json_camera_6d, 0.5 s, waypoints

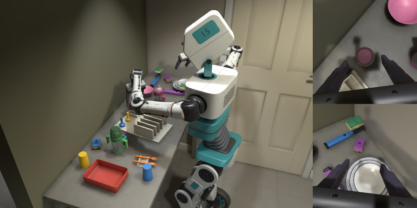R 196 -296 2205, -25 43 87, 88 -27 39, 84. L -158 -27 1991, -14 64 76, 88 -26 39, 90. Base. Camera 1119, -2 -85 -53
{"right": {"position": [0.196, -0.296, 2.205], "rotation": [-0.402, -0.861, 0.312, 0.881, -0.270, 0.389], "gripper": 0.084}, "left": {"position": [-0.158, -0.027, 1.991], "rotation": [-0.447, -0.724, 0.526, 0.884, -0.265, 0.386], "gripper": 0.090}, "base": [0.000, 0.000, 0.000]}

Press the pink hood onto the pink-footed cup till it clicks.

{"right": {"position": [0.196, -0.296, 2.205], "rotation": [-0.399, -0.862, 0.312, 0.882, -0.268, 0.387], "gripper": 0.084}, "left": {"position": [-0.161, -0.015, 2.004], "rotation": [-0.447, -0.723, 0.526, 0.884, -0.265, 0.386], "gripper": 0.090}, "base": [0.000, 0.000, 0.000]}
